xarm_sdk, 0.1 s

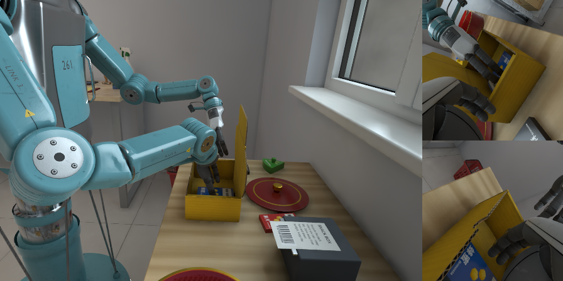R 497 -90 755, 31 -4 -95, 17 98 1, 66, tips 15 6 125, 21 87 125, 4 87 125. L 554 84 804, 37 -8 -93, 16 99 -2, 76, tips 15 -1 124, 21 -92 125, 4 -92 125. Base. Camera 377 -707 1134, 16 92 -35, 99 -15 4
right.set_servo_cartesian([497.4, -90.0, 755.4, 179.2, 18.0, 169.8])
right.set_gripper_position(583)
right.move_thumb(14.9, 6.3, 124.5)
right.move_index(21.2, 87.2, 125.3)
right.move_middle(3.9, 87.2, 125.3)
left.set_servo_cartesian([554.5, 83.6, 804.4, -179.0, 21.9, 170.9])
left.set_gripper_position(671)
left.move_thumb(15.2, -1.5, 124.2)
left.move_index(21.1, -92.4, 125.2)
left.move_middle(4.2, -92.0, 125.3)
base.move(0.0, 0.0, 0.0)

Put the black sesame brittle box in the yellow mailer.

right.set_servo_cartesian([491.8, -96.2, 788.5, 179.0, 18.5, 170.3])
right.set_gripper_position(585)
right.move_thumb(15.0, 6.0, 124.5)
right.move_index(21.1, 87.7, 125.3)
right.move_middle(3.9, 87.9, 125.3)
left.move_thumb(15.4, -0.8, 124.4)
left.move_index(21.1, -92.7, 125.2)
left.move_middle(4.2, -92.2, 125.3)
